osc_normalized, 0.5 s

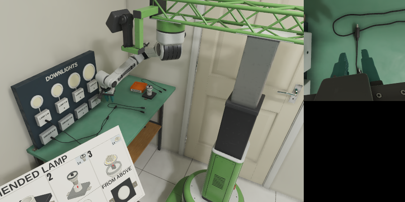R 765 19 111, 11 -31 -94, -93 -37 1, 28. Base. Camera -165 960 961, 44 -71 -55, -84 -54 2

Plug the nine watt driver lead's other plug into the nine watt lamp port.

[0.008, -0.182, -0.272, -0.022, -0.029, -0.158, 0.41, 0.000, 0.000, 0.000]
